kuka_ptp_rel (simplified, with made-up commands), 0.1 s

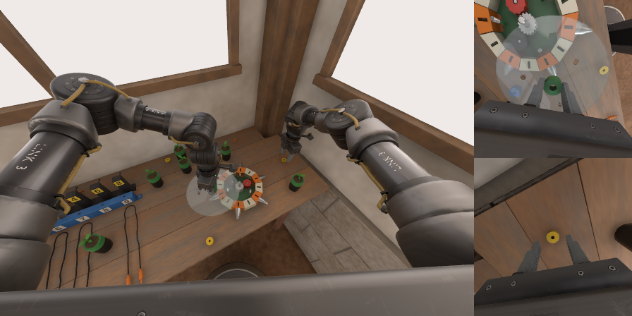R joints 85 12 -134 40 -53 29 -154, 669 -294 881, 0 0 -100, -97 -24 0, 50. L joints 94 10 -112 108 -69 -2 81, 445 79 964, -1 1 -100, -96 27 1, 32. Torso joints 833. Base. Head -3 50. Camera 127 -3 1524, 64 -3 -77, -5 -100 0

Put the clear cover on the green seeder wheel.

R: PTP_REL {A1 0.05, A2 0.03, A3 0.07, A4 0.15, A5 -0.05, A6 -0.12, A7 0.04}
L: PTP_REL {A1 -0.20, A2 -3.38, A3 0.02, A4 -5.28, A5 0.27, A6 1.66, A7 0.45}
L: GRIP(0.4)
